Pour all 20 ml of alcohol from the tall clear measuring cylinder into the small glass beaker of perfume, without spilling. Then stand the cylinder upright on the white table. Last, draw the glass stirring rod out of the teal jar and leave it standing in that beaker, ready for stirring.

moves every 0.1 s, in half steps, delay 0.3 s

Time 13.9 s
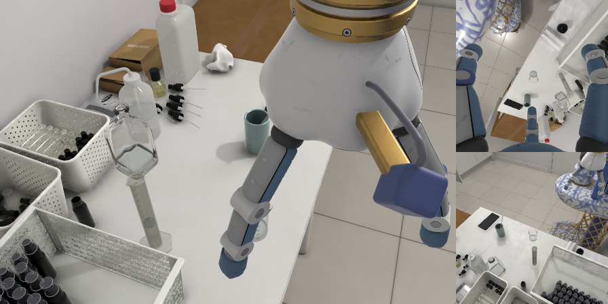C546 R514566297501600500408501539142t500418647i571541647m429541647e591486279

hold
R496506510495502504500t500506500i495497500m505497500
R489518524490504508500t500512500i490494500m510494500
R482534540481508514500i490494500m510494500
R475546555473512521500t500509499i491495499m509495499
R470554566468514525500t500506500i491495500m509495500
R469562575464514527500t500506500i490495500m510495500
R470566578465514530500t500506500i490494500m510494500
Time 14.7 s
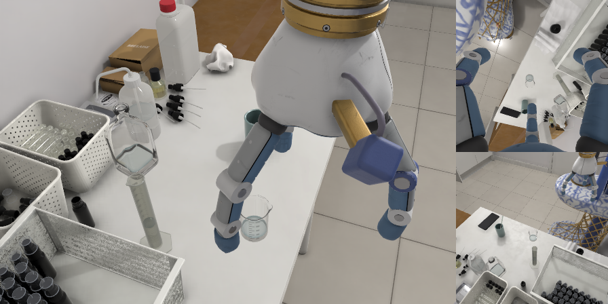C546 R510573305490599486410498544122t500430647i560534647m440534647e587486283

R471566579466516531500t500507500i490494500m510494500
R471566576468518532500t500507500i490494500m510494500
R471568576467518534500t500508500i490494500m510494500
R469570575467518534500t500508500i490494500m510494500
R467570571467518534500t500509500i496498500m504498500
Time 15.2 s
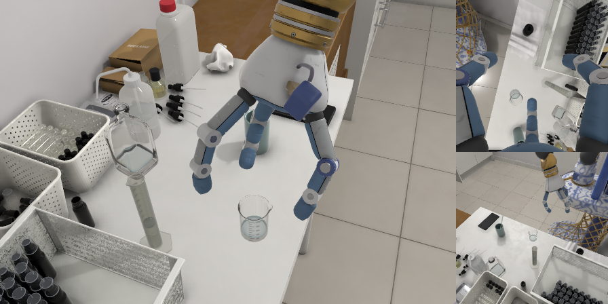C546 R501589323465585460418493557097t500439647i547527647m453527647e575492297

R464572567468518532500t500509500i496497500m504498500
R460572563470520533500t500509500e482604603
R455574557470520533500t500501499i496498499m504498499e486614593
R451574552470522533500t500508499i487493497m513492497e491626585
R448572545469522530500t500504500i499500500m501499500e494630570
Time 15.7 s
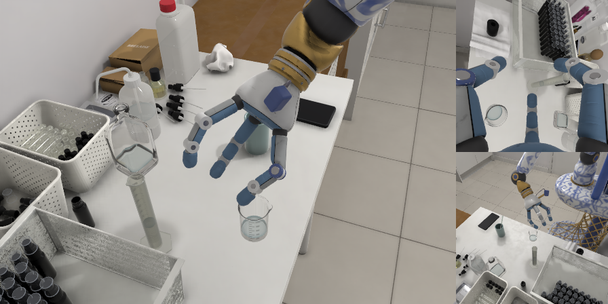C546 R491607342436555446432492573074t500452647i538521647m463522647e566512326

R446566537472522530500t500508500i494496499m506496499e495630553
R451556528477520526500t500501500i506503501m494503501
R462542519482514517500
R476524508488508511500t500498500i505503501m495503501
hold
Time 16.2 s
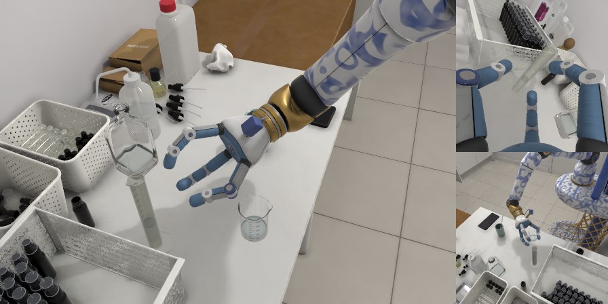C546 R476626355416520450449497586057t500460646i531518646m469518646e563546347

hold
R500500500500502500500
hold
R498500499
R490502494
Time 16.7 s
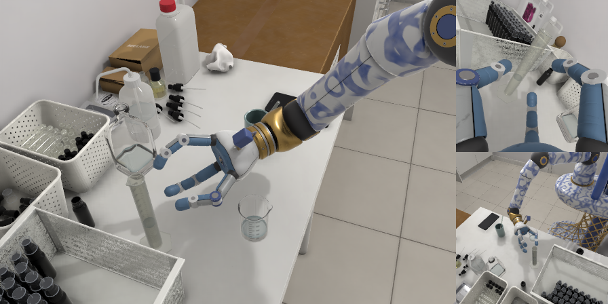C546 R472630357412510453453500588065t500459646i535520647m465520647e562559350

R481504485
R471508479
R466510476
R470510476
R476506478
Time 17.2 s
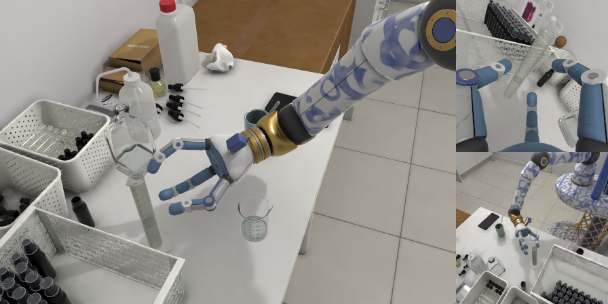C546 R468632354412510454454500589065t500459646i535520647m465520647e560561349

R484502485
R490500489
hold
hold
R500500500t500501500
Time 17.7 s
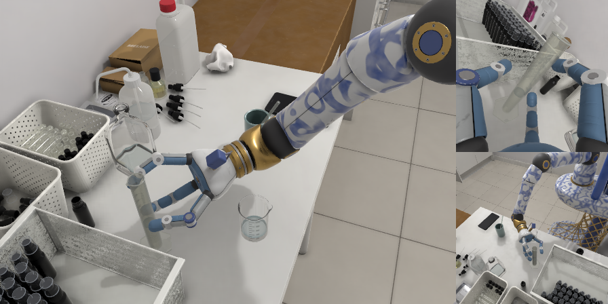C546 R462633349412510454454500589065t500459646i535520647m465520647e557562347

Rt500507503
Rt500508502
Rt500511500
Rt500515498
Rt500514498
Rt500513498
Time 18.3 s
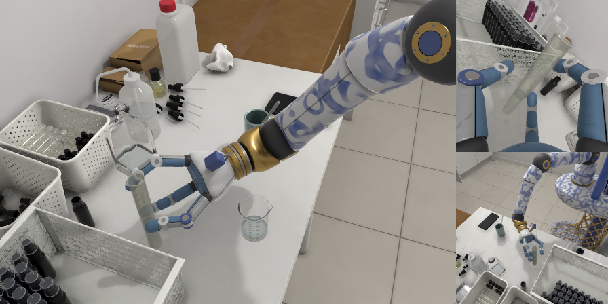C546 R462633349412510454454500589062t500464648i535520647m465520647e557562347

Rt500513497
Rt500513496
Rt500512497
Rt500511498i501499500m499499500
Rt500510498i501497500m499496500
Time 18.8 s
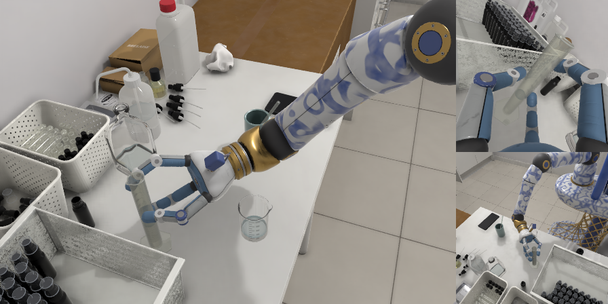C546 R462633349412510454454500589050t500483646i535520647m465520647e557562347

Rt500511496i501494499m499493499
R500498500t500513495i501491499m499490499
R500492500i500489499m500489499
R503484499503500499500i499489499m501488499
R508478503505500496500
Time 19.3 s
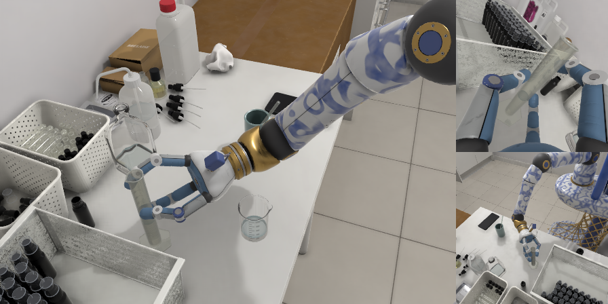C546 R462633349412510454454500589048t500490646i536524647m464524647e557562347

R513476506509500494500
R521480511515498488500e501442487
R531486515521498482500
R535490515524496480500
R542492520527496477500
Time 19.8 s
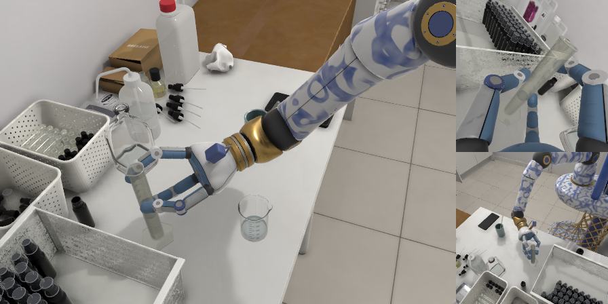C546 R464629350412516455454497589047t500489647i535522647m464522647e558552346

R545494522527498477500
R550494522527496477500
R556496524525496476500
R562498522525496476500
R566500523525496476500
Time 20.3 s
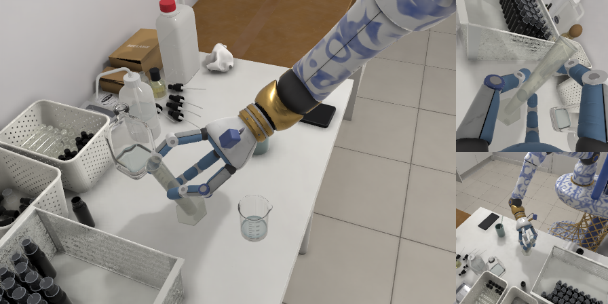C546 R474628355419541459450487586047t500489647i535522647m464522647e559538342

R570502523526498474500
R573506523524498473500
R574510521523498474500e499464468
R573514520523500474500
R570516516523500472500
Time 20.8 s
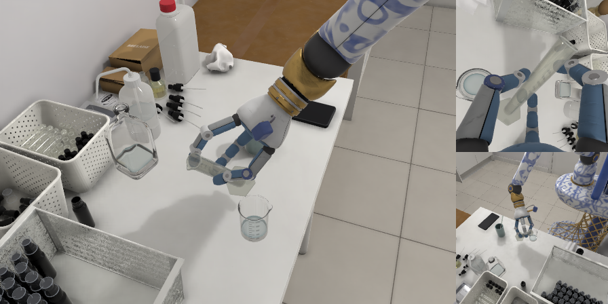C546 R494628362434570472443478579047t500489647i535522647m464522647e563521333

R562516514522502473500
R553516510520502475500
R541514507516500479500
R527510503510500485500
R513506501505500492500
